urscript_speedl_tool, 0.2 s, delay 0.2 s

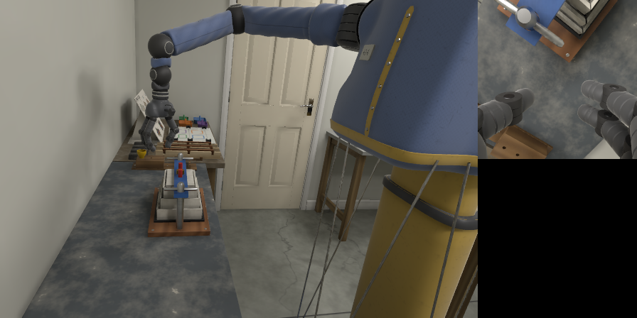R -278 361 1144, -1 100 -1, -72 -1 -69, 51, tips 0 -38 177, 15 36 178, -15 36 178. Camera 551, 3 33 94, 100 -9 0

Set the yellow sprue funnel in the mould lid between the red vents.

speedl(in_tool([-0.233, -0.041, 0.058, 0.02, 0.01, 0.18]), a=5)
rq_move(170)
set_thumb([0.000, 0.000, 0.000])
set_index([0.000, 0.000, 0.000])
set_middle([0.000, 0.000, 0.000])
